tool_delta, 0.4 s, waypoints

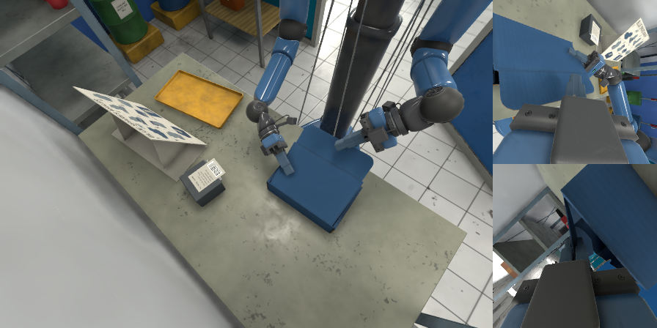R 51 704 303, 43 31 -85, 28 85 45, 9. L 185 586 321, -80 60 -4, -48 -60 64, 0. Base. Camera 820, -11 90 43, 99 13 0

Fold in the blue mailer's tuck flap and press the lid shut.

R500500500500500500491 L480491505501501501500 B500500500
